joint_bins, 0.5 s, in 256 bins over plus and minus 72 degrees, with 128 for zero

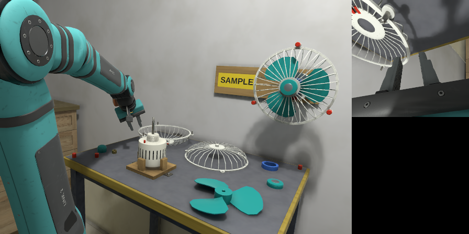R joints -30 -20 126 -10 38 -25, 515 236 929, 56 21 -80, -75 54 -39, 30. Camera -216 -491 1185, 80 56 -20, 58 -81 6

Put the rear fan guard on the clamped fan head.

132 131 132 130 120 124 69
